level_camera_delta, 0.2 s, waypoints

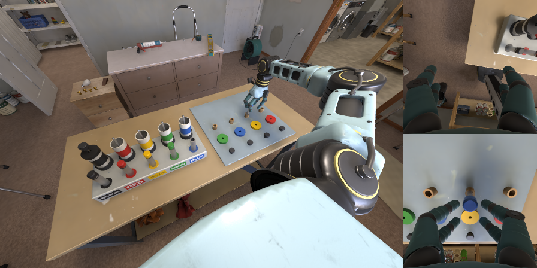R 281 485 570, 0 100 0, 90 0 43, 36, tips 18 -25 131, 19 27 131, -19 26 131, -19 -26 131. L -520 266 32, 0 100 0, 81 0 58, 112, tips 19 66 131, 19 -66 131, -19 -66 131, -19 66 131. Base. Head -35 52. Camera 589, 0 79 61, 100 0 0

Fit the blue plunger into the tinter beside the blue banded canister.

R500503501500500500483t500507500i500492500m500493500r500507500 L500500500500500500500 B500500500
